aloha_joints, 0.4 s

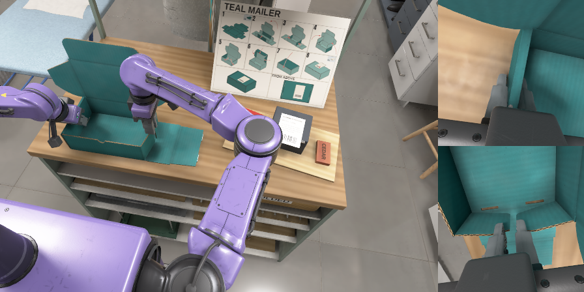R joints 96 19 86 88 -48 -109 10, 491 -11 75, -3 0 -100, 100 7 -3, 16. L joints 119 61 52 127 -93 -73 96, 494 229 34, 45 3 -89, 6 -100 0, 14. Torso joints 663. Camera 13 -270 749, 56 6 -83, 18 -98 6
[2.077, 1.065, 0.901, 2.217, -1.630, -1.279, 1.671, 0.15, 1.681, 0.329, 1.508, 1.540, -0.830, -1.896, 0.174, 0.17, 0.663]

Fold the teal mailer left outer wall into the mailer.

[2.043, 1.043, 0.887, 2.197, -1.678, -1.249, 1.695, 0.12, 1.667, 0.323, 1.504, 1.526, -0.839, -1.890, 0.163, 0.20, 0.662]
